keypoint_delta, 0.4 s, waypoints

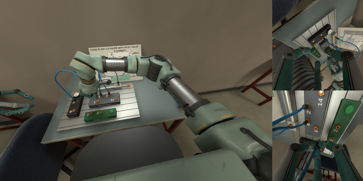R -252 407 325, -29 94 16, -18 11 -98, 8, tips 0 -14 146, 9 5 146, -10 6 146. L -512 367 240, 49 78 39, -26 -30 92, 44, tips 0 30 147, 26 -15 147, -26 -15 146. Base. Head -10 48. Camera 573, 0 75 67, 100 0 0

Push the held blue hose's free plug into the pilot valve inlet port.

R482539527509504491509501508t499514493i492493494m512488491 L451493463534464507529472518t500500500i499500500m500500500 B500500500
